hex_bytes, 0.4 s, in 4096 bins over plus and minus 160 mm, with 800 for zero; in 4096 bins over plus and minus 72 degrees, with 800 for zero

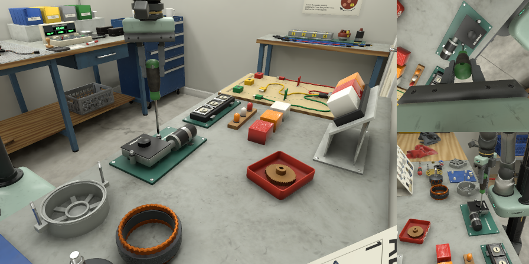R -111 181 635, 0 100 0, -99 0 -12, 31. Base. Camera 415, 0 48 88, 100 0 0

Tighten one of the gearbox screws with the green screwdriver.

7FB7E784A7FE8034A5CD9800800800
